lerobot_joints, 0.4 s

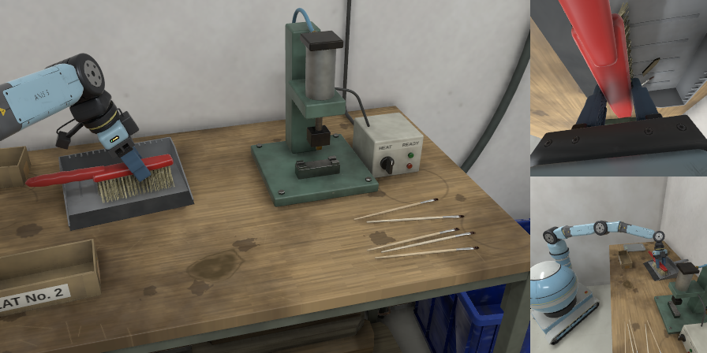R joints 61 76 -18 26 -4 68 62, 509 -918 839, -23 -33 -92, 82 -57 0, 40. Camera -240 -218 1424, 46 -72 -53, -85 -53 -2
{"j1.pos": 61.0, "j2.pos": 75.6, "j3.pos": -17.7, "j4.pos": 25.8, "j5.pos": -3.9, "j6.pos": 67.5, "j7.pos": 62.2, "grip.pos": 42}

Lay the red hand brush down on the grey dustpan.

{"j1.pos": 61.0, "j2.pos": 75.9, "j3.pos": -17.6, "j4.pos": 26.1, "j5.pos": -3.8, "j6.pos": 67.0, "j7.pos": 62.3, "grip.pos": 32}
